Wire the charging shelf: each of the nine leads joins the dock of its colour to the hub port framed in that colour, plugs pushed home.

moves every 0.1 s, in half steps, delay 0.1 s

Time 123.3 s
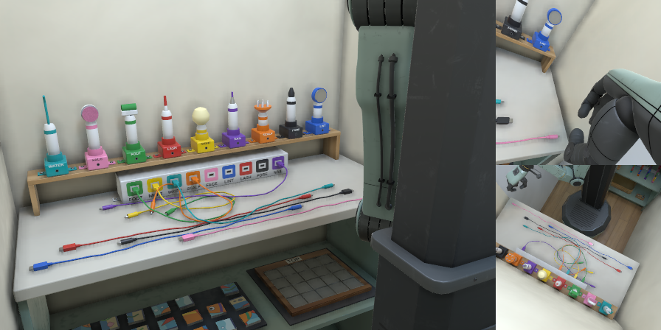C520 R597584527504598520516479596010t522535629i523577631m508552590r487548580e563597435

R500458500e500460500
R500460500e499460498
R500460500e499460498
R500458500e500460500
R500460500e499460498
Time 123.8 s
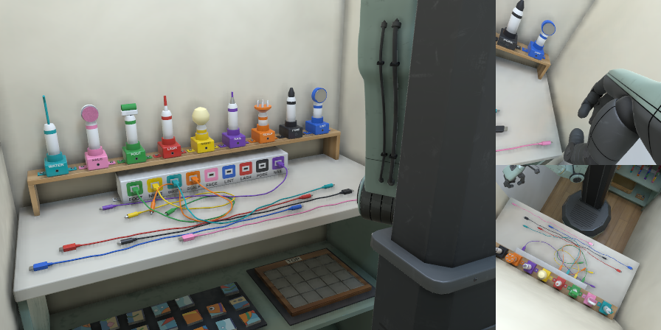C520 R597572527504598520516479596010t522535629i523577631m508552590r487548580e563585435

R498460501e499460498
R500464500e498460497
R500472500e494462489
R500486500e496476491
hold
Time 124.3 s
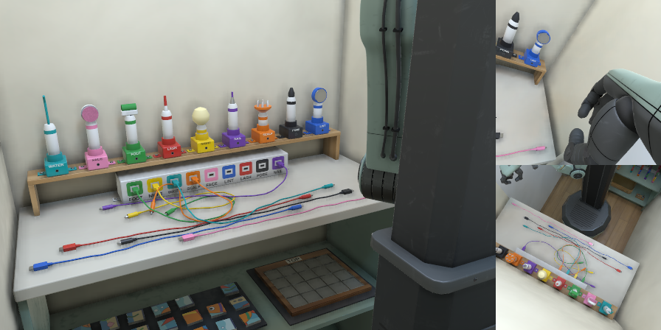C520 R597563527504598521517479596010t522535629i523577631m508552590r487548580e562574434

hold
hold
hold
hold
B500500503
B500500510
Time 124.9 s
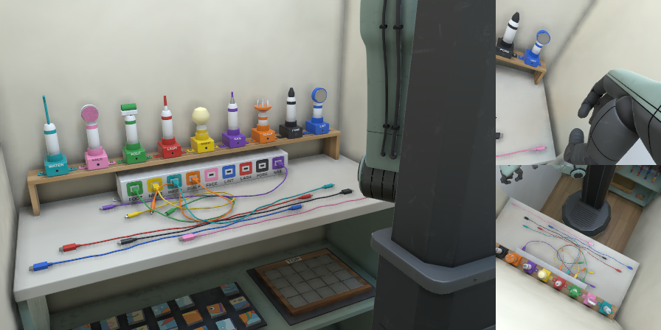C520 R596563527503598520516479596010t522535629i523577631m508552590r487548580e562573434

B500500520
R497498500 B500500531
B500500539
R497500500 B500500547
B500500553
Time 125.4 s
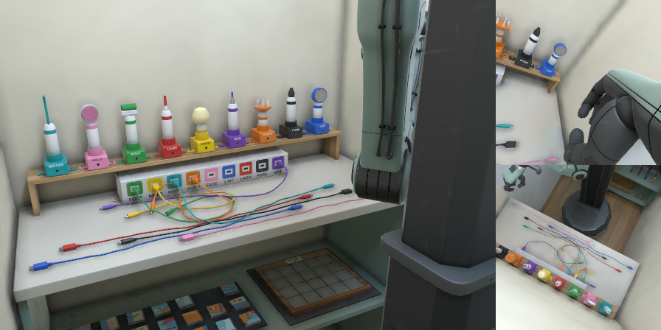C520 R582562531501598521506479598010t522535629i523577631m508552590r487548580e559573434

B500500557
B500500560
R498500501500498500500 B500500563
B500500563
B500500561
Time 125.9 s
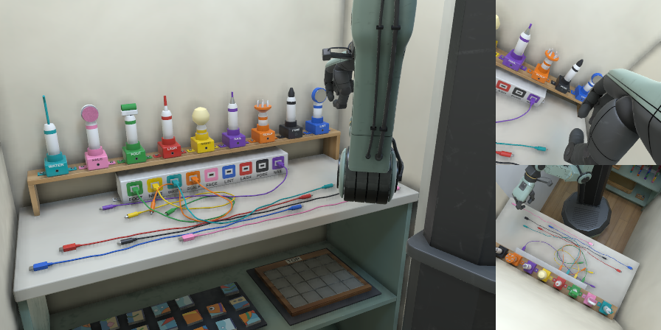C520 R551563532496598520483479596010t522535629i523577631m508552590r487548580e551573433

B500500557
R502498499 B500500552
B500500546
B500500539
B500500531
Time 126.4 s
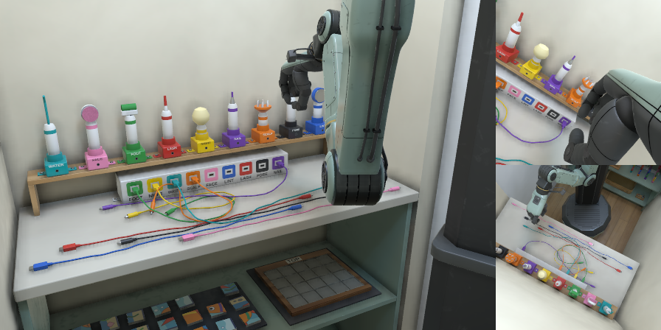C520 R524562528492598519463479591010t522535629i523577631m508552590r487548580e544573430

B500500521
B500500511
R503500500 B504500503
B515500499
R500502503500502500500 B529500499
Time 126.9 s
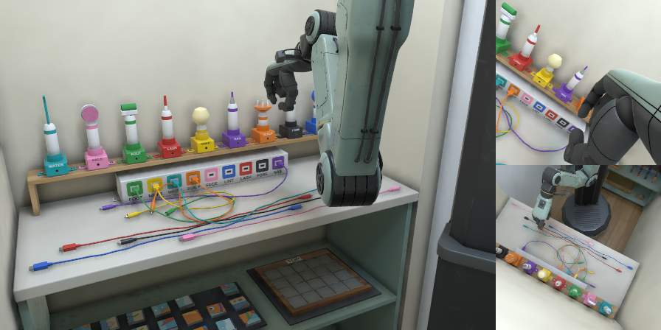C520 R517562526491598519459479589010t522535629i523577631m508552590r487548580e541573429

R492504506 B539500499
B540500500
B534500500
B520500500
hold
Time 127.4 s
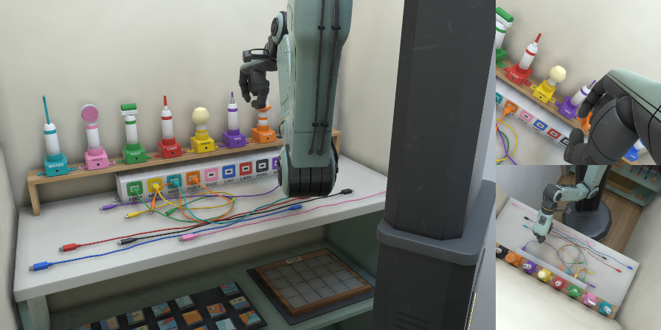C520 R499563538492598519459480589010t522535629i523577631m508552590r487548580e526573439

R511494491
hold
hold
hold
hold
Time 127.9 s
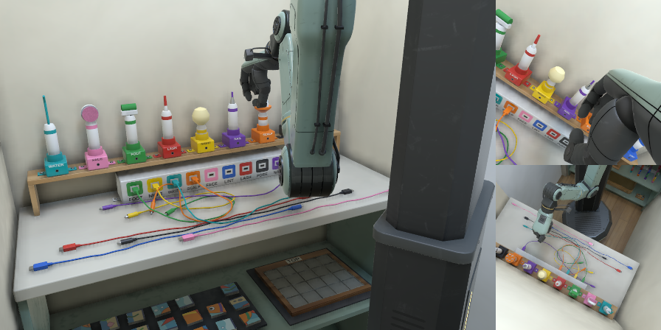C520 R501562537491598519459479589010t522535629i523577631m508552590r487548580e525573440

hold
hold
R507506502495508504500t500502500i500498500
R510516510488516507500t501503499i501496499m500500499r500500499
R514526515482526509500t500500501i500499500m500501500r500501500
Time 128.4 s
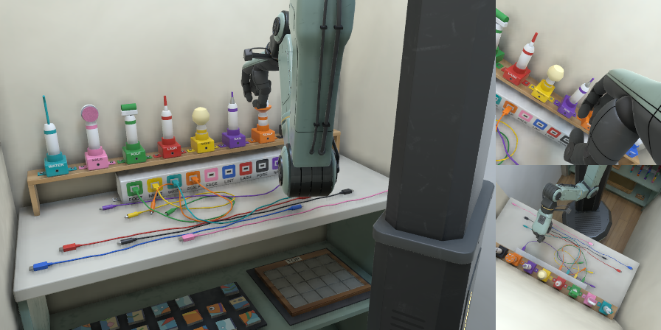C520 R501564537490598517464481591009t522536629i523577631m508552590r487548580e525573440

R521532517477534513500t500501499i500498499m500501500
R526536518475540514500t500507497i501493497m500500497r500500498
R530540520473544513500t500499500i500499500m500499500r500499500
R530542520473546513500t500499501i500502501r500500501
R530540520474548512500i499504502m500500502
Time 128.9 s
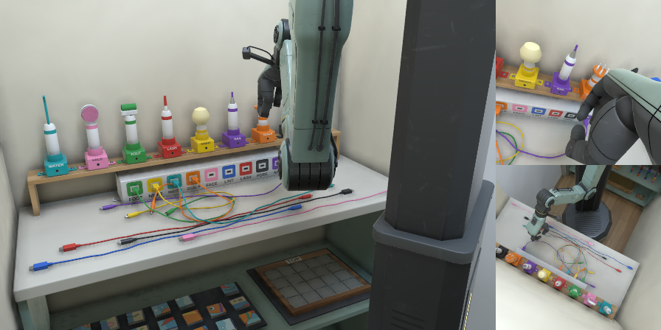C520 R508574542480598498500502600004t523539627i524572629m508552588r487548579e525572445

R529540518476550511500
R531542517476550508500
R531540517478552507500
R529540515478552507500
R529540515479552506500
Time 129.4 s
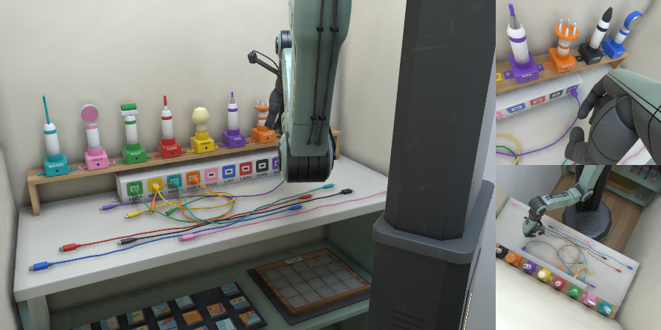C520 R515585546466593489545527585006t522538628i524575631m508552589r487549580e525570451

R529540515481552502500
R530540512483554501500
R529540511484554499500
R530540510485554497500
R530538512485554497500
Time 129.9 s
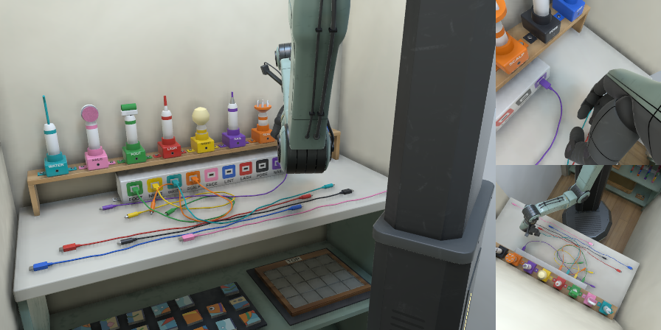C520 R523597550458590492579541546006t522538628i524575631m508552589r487549580e525568457

R529538511488556494500
R529538508488556491500
R529538508490554490500
R529536508490554487500
R528534507491554485500
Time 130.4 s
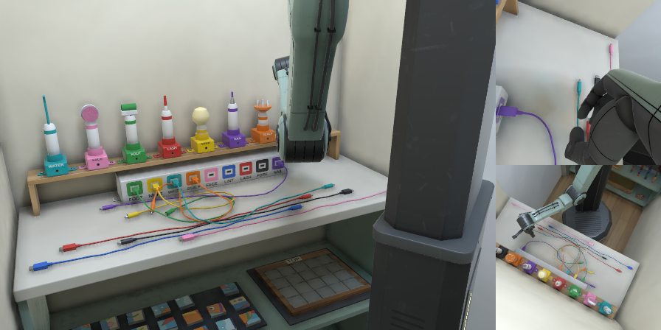C520 R532607553463593503592538494007t522538628i524575631m508552589r487549580e525565465

R526532505494554482500
R527532502495554481500
R526530501497552480500
R526526498497552477500
R525524496496550475500
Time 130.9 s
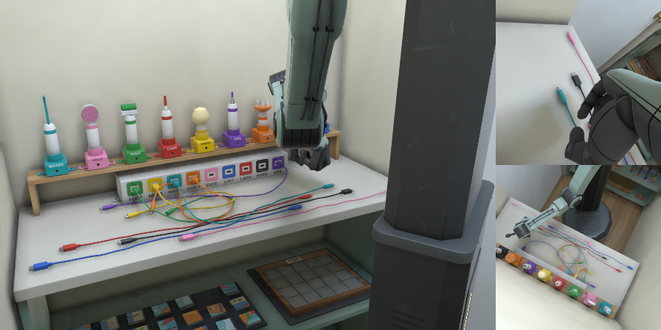C520 R541617554484598512581520446007t522538628i524575631m508552589r487549580e524560474

R525520496498548474500
R524518492501548474500
R520514490502542476500
R517510489501534479500
R512506493499524483500
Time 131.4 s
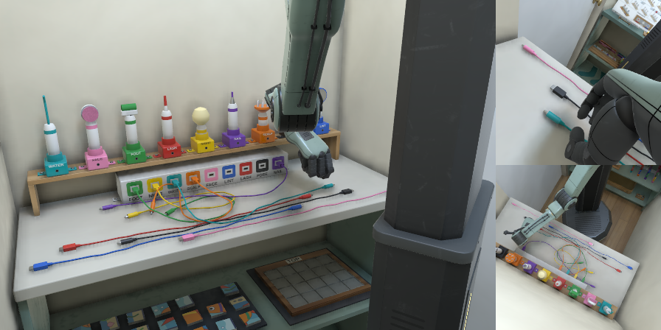C520 R548622553513598513553504415007t522538628i524575631m508552589r487549580e523554483

R508504494499516488500
R503500498501510494500
hold
hold
hold
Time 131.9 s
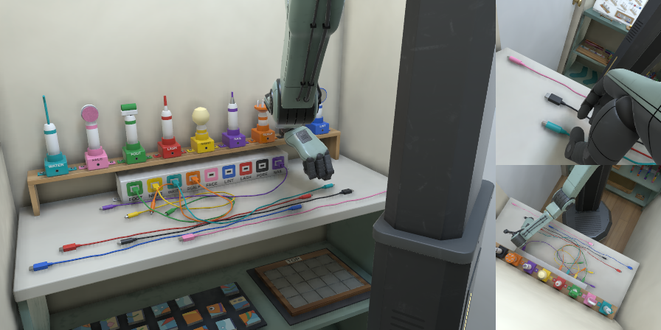C520 R550623551522597511543500410007t522538628i524575631m508552589r487549580e523550487

R520516510498498501500
R536532520498496501500
R532532518500496500500
R516528511
R505524504
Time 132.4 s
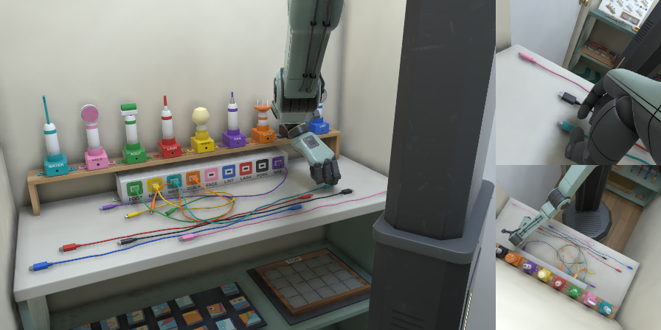C520 R556628554521597510545500411007t522538628i524575631m508552589r487549580e525545493

R499520498
R499514498
R500510500
R501508502
R500510500
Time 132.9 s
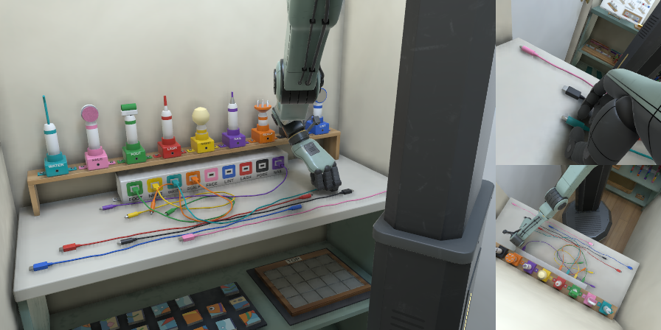C520 R556633555522597511545500411006t522538628i524575631m508552589r487549580e526541497

Rt500499501
hold
Rt499504501i500497501
Ri500496501
Ri501496501
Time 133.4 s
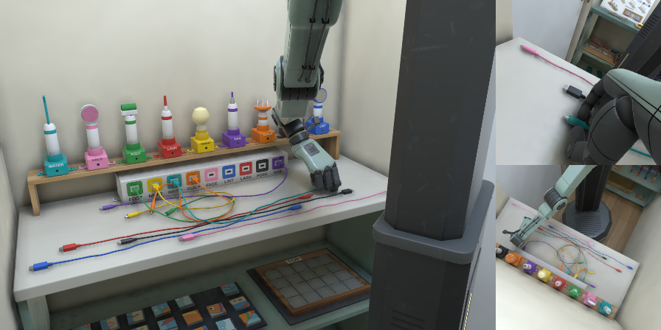C520 R556633555522597511545500411004t522540628i524573630m508552589r487549580e526540498

Ri501495500
Rt500502500i501495500
Rt500499501i499500500
Rt501507497i501493496m500500498r500500498
Rt502516491i503485490m500499496r500500496
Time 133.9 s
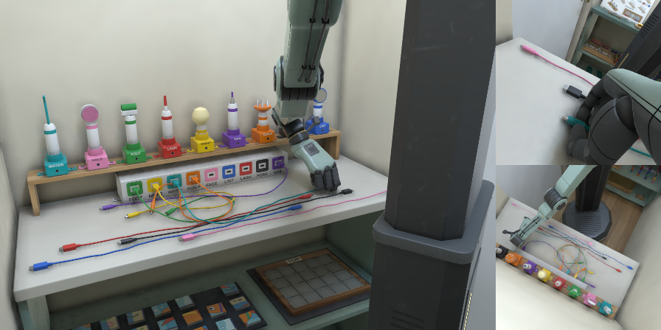C520 R556633555522597511545500411000t522542628i525569631m508552589r487549580e526540498

Rt503523487i505478486
Rt503521488i504480487m500500496r500500496
R500500497t503522488i504479487m500500496r500500497
R499492498m500500496r500500497
R500482500m500500496r500500497
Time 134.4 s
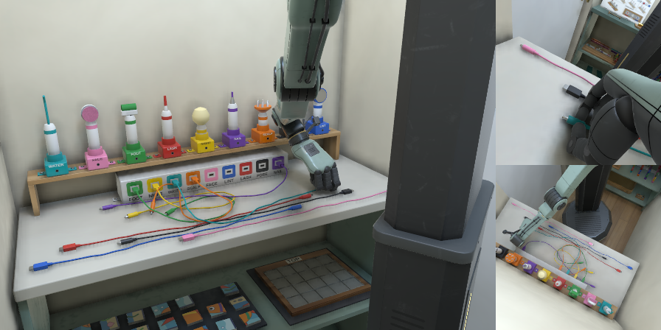C520 R556634555521597511545500411000t523544627i525567630m508552583r487549574e526540498

R500476500t502518490i503482489m500500496r500501497
R500470497t502515492i502485491m500500496r500501497
R502460496t502510495i502489494m500500497r500501497
R504454495t502513493i502487492m500501497r500501497
R502454493t502515491i501485491r500501497
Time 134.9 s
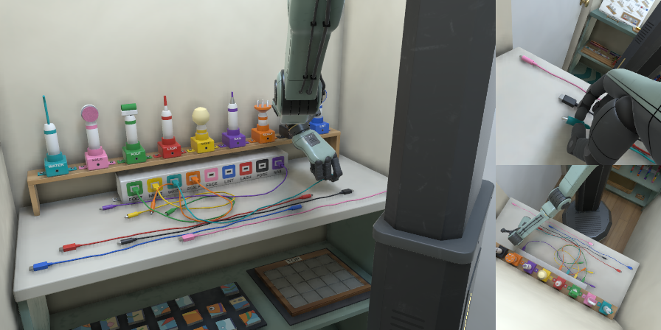C520 R556625555521597511545500411000t522544628i527567630m508552577r487550569e526546492

R502466493t503518489i500483489m500502499r500501498
R500484497t504520488i500481488r500501499
hold
Rt503516491i502485491m500501498r500501499
Rt503512494i501489494r500501498
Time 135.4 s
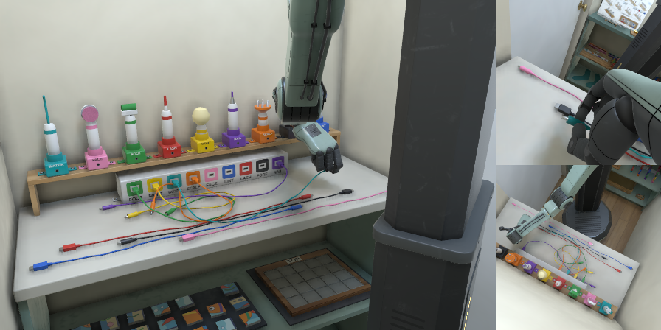C520 R557619553521597511545500411000t522544628i526567630m508554576r487552567e526550488

Rt503509495i501491495r500501499
Rm500500501
Rr500500501
hold
hold
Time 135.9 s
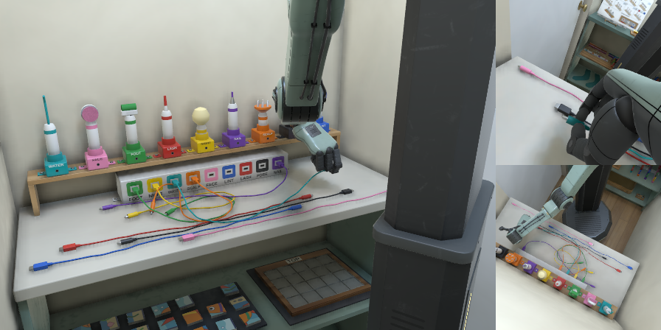C520 R557619553521597511545500411000t523544628i525567630m508555575r487553566e526550488

hold
hold
R486494505502492499500
R469488512505486496500
R448484515508480494500
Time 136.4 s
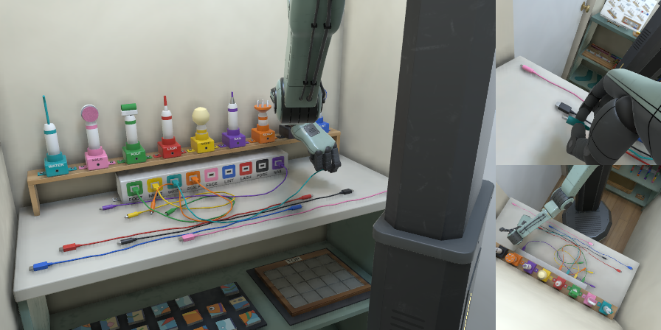C520 R556618554521597512547500412000t523544628i525567630m508555575r487552566e525550488

R434478516510476493500
R423474514510472493500
R414472513512470493500
R412472507511470494500t502512494i503489493m500499501r500499501
R411470503509470496500t502515492i503486492
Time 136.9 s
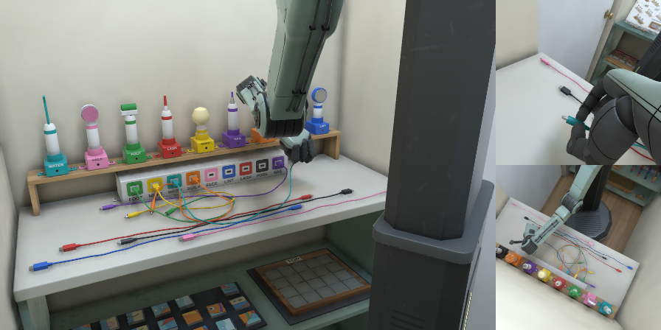C520 R537612559523594526567504426000t523544628i525567630m508555575r487552566e515556480

R412470500510472497500t502517491i502484490
R412474497510474497500t503519489i502482488
R411476493508474497500t504521487i504480486
R410478488504474499500t504522486i504479485
R411480485504474502500t504521488i504480487
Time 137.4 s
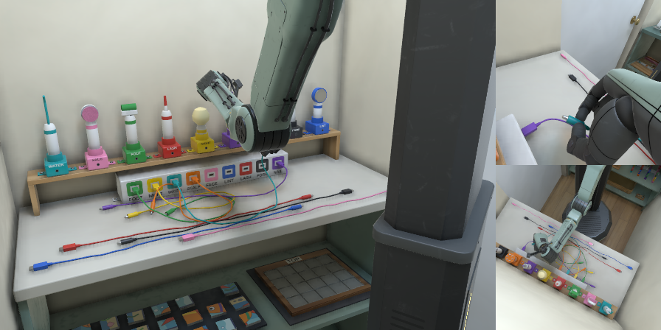C520 R509603559517590540586507449000t523545627i525567630m508554576r487552567e505560470

R411484483504476502500t504521487
R413486481504478502500t503519489i504482488m500500499
R411486480502478503500t502515492i503485491m500501499r500501499
R412490477500478503500t502511494i502489493
R412492474500478503500t502509496i502491495
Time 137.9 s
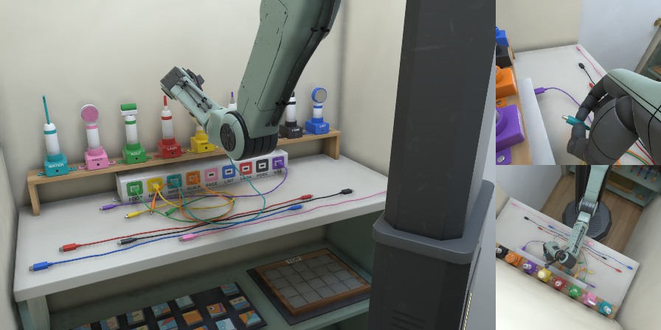C520 R484599554506589546595509470000t523544628i525567630m508554575r487552567e498561463

R412492474498478504500t502512494i502489493
R412492471498480504500t502510495i502490494
R414494470498480504500
R413496469496480505500t502509495m500499501r500499501
R413496469495480506500
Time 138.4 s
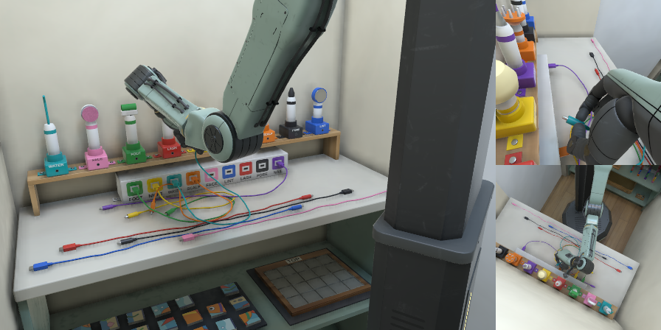C520 R461597547495589545599511488000t523544628i525567630m508555575r487552566e490561459

R414496467494480505500t502511495
R413496466494482505500t502513493i503488492
R415496465494482505500t502511495i502490494
R416496463492482506500
R416496463492482506500
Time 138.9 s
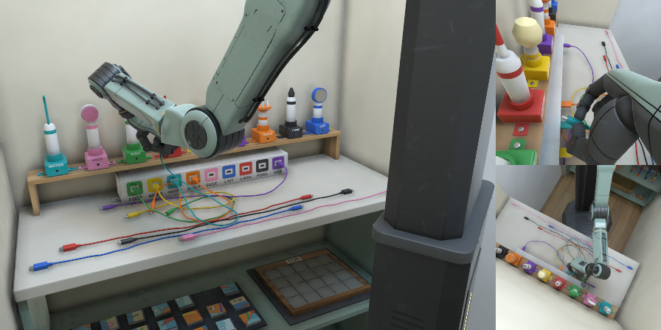C520 R434596536483591537599516506000t523544628i526567630m508554576r487551567e481557457

R416498463492482506500
R418498462492482506500
R417500461490482507500t502513493i503487492
R417504461490482507500t502516492i503485491
R418506459490482507500t503518490i503483489
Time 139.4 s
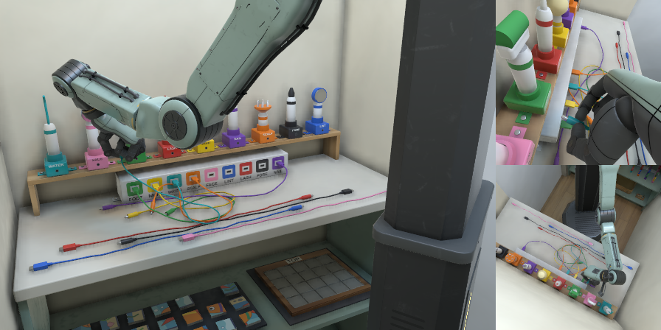C520 R410596525473593526595522521000t523544628i527567630m508554576r487551567e470552455

R420510458490484507500t503520488i501481487
R422514457490484507500t504522486i504479485
R423518458490482507500
R424522460492484509500t504524486i505477485
R426524466492486509500
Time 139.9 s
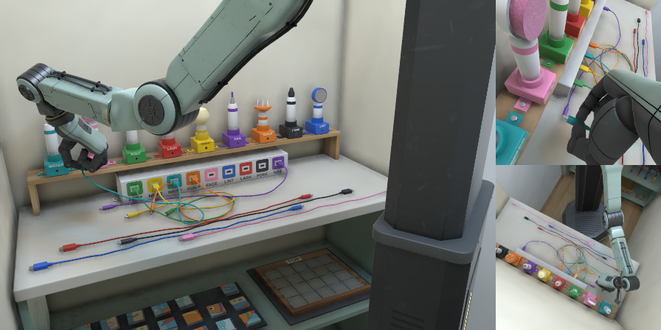C520 R387600512464592513589530534000t523545628i525567630m508554576r487551567e460544453

R437520487493488508500
R450514508495492506500
R470506520
R487500523
hold
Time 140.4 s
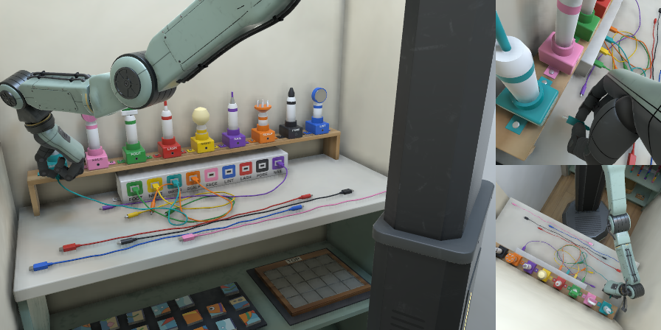C520 R373604511459591506585535539000t522545628i525567631m508554576r487551567e450532456

R501498504t504520487i504480486m500501499r500501499
Rt503516490i503483489m500501498r500501498
Rt503512493i503487492
Rt502511494i501488493
Rm500500501r500500501
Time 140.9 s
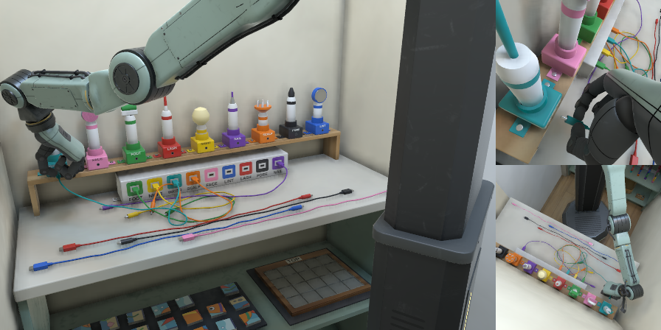C520 R373604512459591506585536539000t523544629i531566630m508555574r487552566e449530457

R500500500
hold
hold
hold
hold
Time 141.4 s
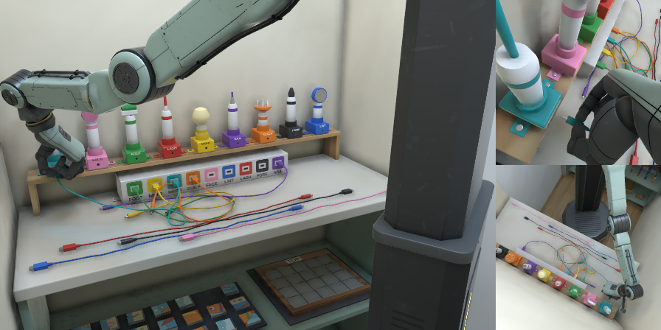C520 R373604512459591506585536539000t522544628i524567631m508555575r486552567e449530457

hold
hold
R498500504
R496502508497498500500
R496502511
R496500511500498500500
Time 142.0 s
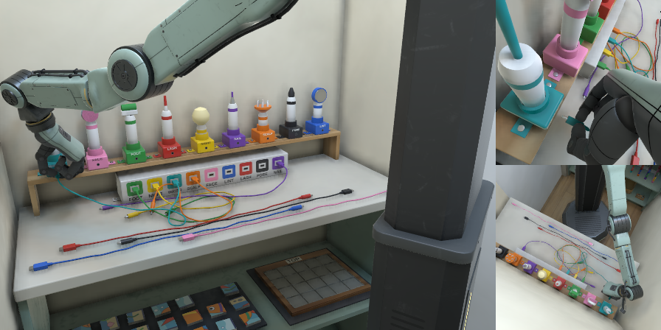C520 R372605513459591505585536539000t522544628i524567631m508555575r486552567e448528458

R496500508500498500500
R496498505
R498498504
R498500507
R497500510
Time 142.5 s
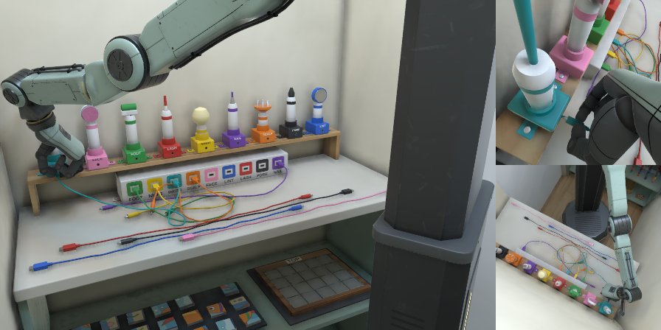C520 R371605515459591504584536540000t522544628i524567631m508555575r486552567e446524460

R495498509500500503500
Rt503514493i503486492m500499501r500499501
Rt504516491i504484490
Rt504519489i504482488
Rt504521487i504480486
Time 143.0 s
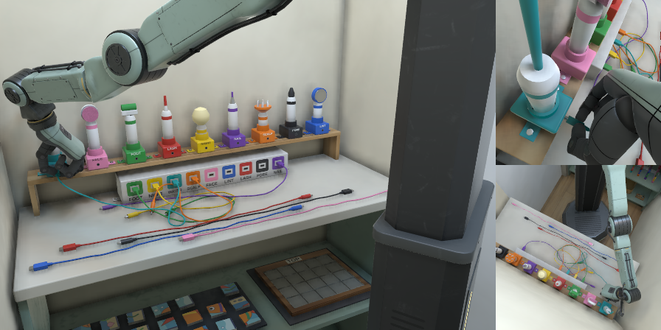C520 R371605516458591504584537540000t522544628i524567631m508554576r487552567e445522461

R498498504503500500500t505524485i506477483
R496498505510508503500
R492496506518516507500
R492496509519520511500
R491498512517518512500
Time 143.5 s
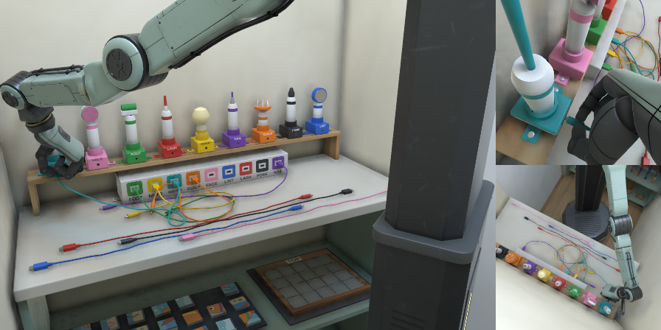C520 R371605517457590510585536538000t522545628i525567631m508554576r487552568e446525458

R492496516512512509500
R495496519504504505500
R494494522501500504500
R493496518
R492496516
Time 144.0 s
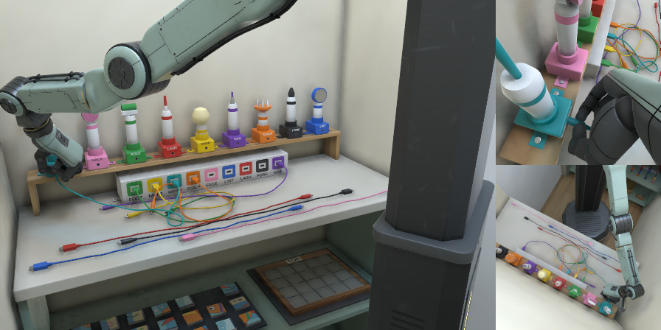C520 R370605518453585523586539532000t521545628i524567631m508554576r487552568e447528456

hold
hold
R497496510t504518490i504481488
R500496503t501506497i501493497
R500496503t500499500i500501500
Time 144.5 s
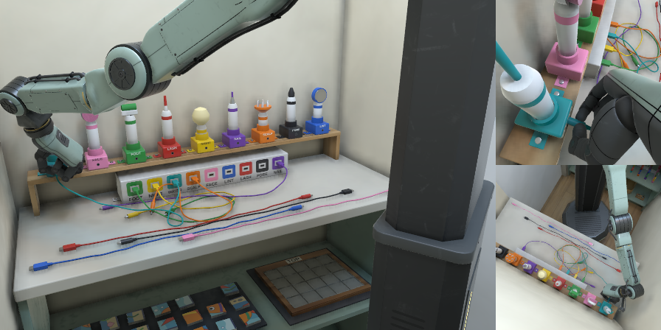C520 R370605518452585524586539532000t521545628i524567631m508554576r487552568e448529456

hold
hold
Rt501499500i500501500
R499502498t500497500i499503500
Rt501492500i499508499m500499504r500499503
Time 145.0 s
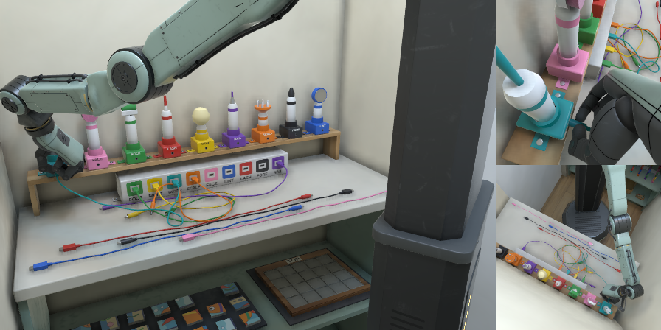C520 R370604519452585524586539532000t521544628i524569631m508554576r487552568e448530456

R500500497t501493500m500498508r500497507
Rt501497500i499504499m500498509r500497508
R501500502m500500507r500499507
R501500502i500499500m500501505r500500505
R504500495m500501504
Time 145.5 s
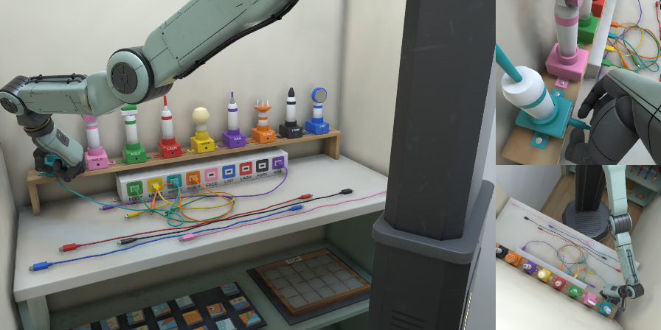C520 R369604518452585524586539532008t522537628i523576630m508551585r487548575e448530456

R506500485r500500502
R509500478
R512498476
R512500476
R510500480
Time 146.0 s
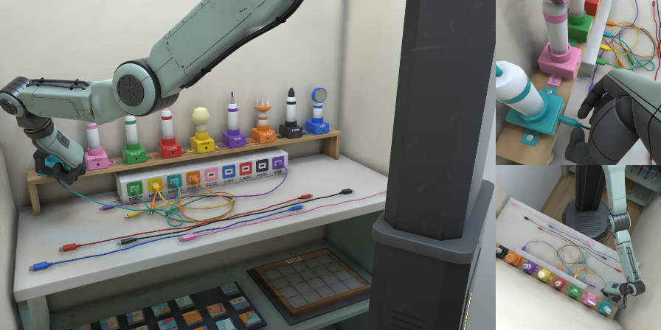C520 R371604514452585524586539532007t522537628i524575630m508552589r487549579e451536453

R506500488
hold
hold
hold
R502484496t501498501i500502500
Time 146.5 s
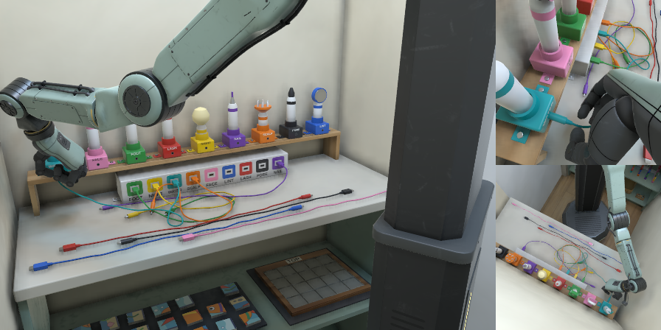C520 R373604511452585524586539532007t522537628i524575630m508553589r487549579e454539451

R506468488500496500500
R513466477499486498500
R524474469499474498500
R531494461499460496500
R533518457501448492500
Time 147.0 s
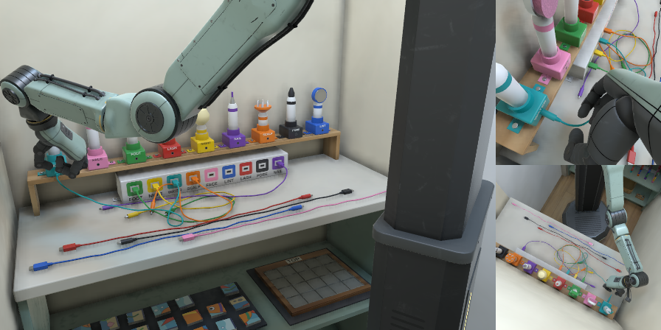C520 R376597507451585518582539541010t523536629i524577630m508553589r487549579e459546448

R531532458505444491500
R530536460508444491500
R530534460508444491500
R528534461510444490500
R526536462511444489500
